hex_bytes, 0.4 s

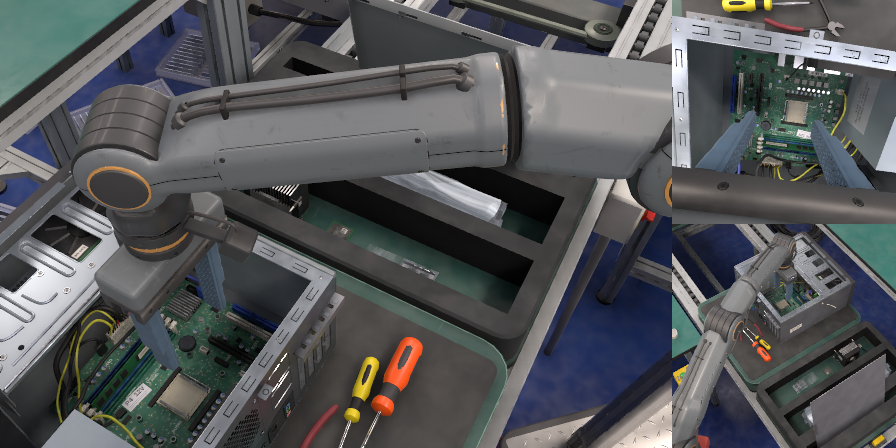R -159 652 376, 0 100 0, -50 0 -86, 73. Camera 870, 0 78 62, 100 0 0

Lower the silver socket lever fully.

8BE8274F77EB802802000
